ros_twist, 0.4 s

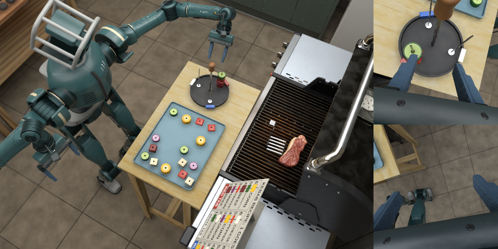R 303 -361 285, 29 -1 -96, 0 -100 1, 110. L 456 458 171, 12 -56 -82, -98 -21 0, 56. Base. Camera 943 -515 1453, -27 40 -87, 83 56 0

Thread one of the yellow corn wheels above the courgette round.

right_twist: {linear: {x: 0.000, y: 0.000, z: 0.000}, angular: {x: 0.00, y: 0.00, z: 0.00}}
right_gripper: {position: 0.110}
left_twist: {linear: {x: -0.127, y: -0.161, z: 0.039}, angular: {x: 0.01, y: 0.01, z: 0.12}}
left_gripper: {position: 0.056}
cmd_vel: {linear: {x: 0.000, y: 0.000}, angular: {z: 0.000}}
